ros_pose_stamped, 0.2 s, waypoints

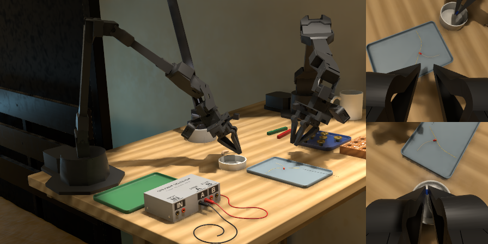R 281 -99 47, 40 30 -87, 63 -77 2, 3. L 400 15 74, -19 -46 -87, -93 36 1, 21. Camera 1412 -1141 565, -77 58 -27, 61 79 -6
right_pose: {position: {x: 0.2808, y: -0.0990, z: 0.0474}, orientation: {x: -0.909, y: -0.326, z: -0.247, w: 0.079}}
right_gripper: {position: 0.0034}
left_pose: {position: {x: 0.4002, y: 0.0150, z: 0.0739}, orientation: {x: 0.546, y: -0.798, z: 0.141, w: 0.213}}
left_gripper: {position: 0.0210}

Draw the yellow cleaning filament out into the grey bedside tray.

right_pose: {position: {x: 0.2835, y: -0.0968, z: 0.0327}, orientation: {x: -0.909, y: -0.326, z: -0.248, w: 0.081}}
right_gripper: {position: 0.0000}
left_pose: {position: {x: 0.3877, y: 0.0326, z: 0.0926}, orientation: {x: 0.544, y: -0.799, z: 0.144, w: 0.213}}
left_gripper: {position: 0.0401}
